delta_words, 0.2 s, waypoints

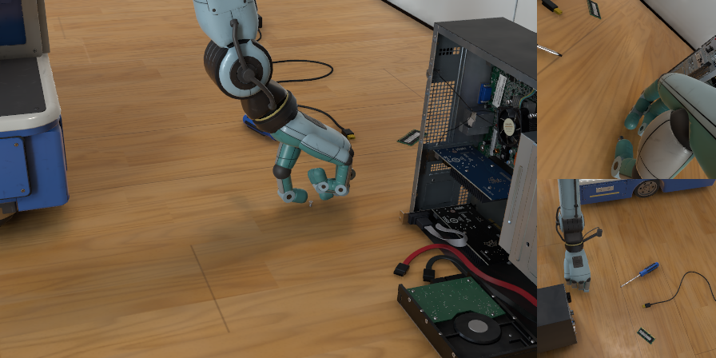R 83 565 979, 1 100 -4, 96 0 28, 8, tips 21 37 128, 21 74 130, 7 51 88, -11 48 79, -25 47 71. Camera 573, 1 47 88, 100 -3 0

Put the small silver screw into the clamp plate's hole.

R down 6 tipaway 2t500500500i500500500m500500500r500500500l500500500
